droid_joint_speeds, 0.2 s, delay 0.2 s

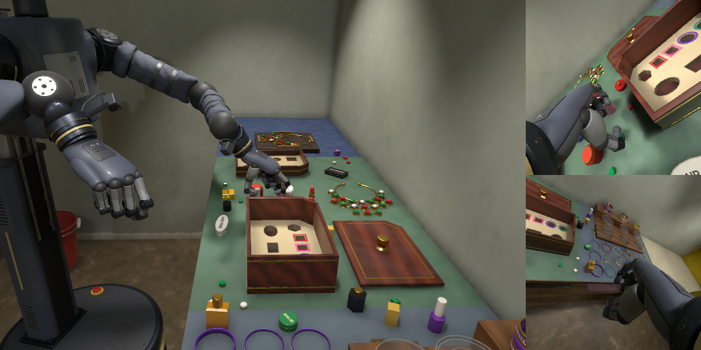R joints 32 77 -29 128 49 -78 60, 478 -365 982, 5 -2 -100, 96 -26 5, 16, tips 17 25 106, 17 68 108, 6 44 74, -10 40 66, -21 39 60. L joints 63 20 -79 86 25 -79 78, 624 60 839, 5 2 -100, -98 -19 -5, 29, tips 16 -16 107, 16 -77 107, 7 -43 75, -10 -40 66, -21 -39 60. Torso joints 684. Base. Camera 803 -834 1290, -19 90 -39, 98 22 2

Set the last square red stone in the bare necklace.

[0.00, 0.00, 0.00, 0.00, 0.00, 0.00, 0.00, 0.84, 0.000, 0.000, 0.000, 0.000, 0.000, 0.000, 0.000, 0.000, 0.000, 0.000, 0.000, 0.000, 0.000, 0.000, 0.000, -0.02, -0.02, -0.01, -0.04, -0.03, 0.03, 0.01, 0.70, 0.000, 0.000, 0.000, 0.000, 0.000, 0.000, 0.000, 0.000, 0.000, 0.000, 0.000, 0.000, 0.000, 0.000, 0.000, 0.000, 0.000, 0.000, 0.00]
